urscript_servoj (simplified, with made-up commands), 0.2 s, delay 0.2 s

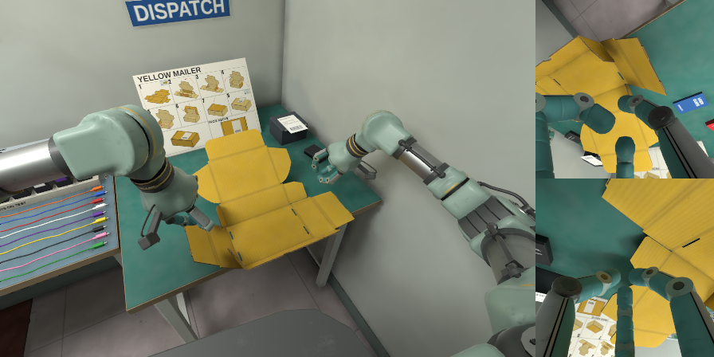R joints 44 51 -35 88 94 -87 -60, 600 -355 904, 43 29 -86, -29 94 17, 12, tips 0 -14 147, 12 7 147, -12 7 146. L joints 87 25 -82 114 115 -104 38, 454 20 1007, 14 -20 -97, -10 97 -21, 10, tips 0 0 147, 17 -9 108, -17 -9 108. Torso joints 392. Base. Head -18 44. Camera 104 -27 1431, 68 -22 -69, -31 -95 0
right: servoj([0.7703, 0.8884, -0.6110, 1.5292, 1.6461, -1.5135, -1.0448])
right: rq_move(234)
right: set_thumb([0.000, -0.014, 0.147])
right: set_index([0.012, 0.007, 0.147])
right: set_middle([-0.012, 0.007, 0.146])
left: servoj([1.5180, 0.4336, -1.4303, 1.9982, 2.0002, -1.8086, 0.6638])
left: rq_move(238)
left: set_thumb([0.000, 0.000, 0.147])
left: set_index([0.017, -0.009, 0.108])
left: set_middle([-0.017, -0.009, 0.108])
set_torso([0.392])
set_base([0.000, 0.000, 0.0000])
set_head([-0.3105, 0.7637])

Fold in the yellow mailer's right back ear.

right: servoj([0.7539, 0.8868, -0.5879, 1.5125, 1.6235, -1.4699, -1.1083])
right: rq_move(233)
left: servoj([1.5172, 0.4336, -1.4310, 1.9988, 1.9986, -1.8091, 0.6650])
left: rq_move(237)
set_base([0.000, 0.000, 0.0001])
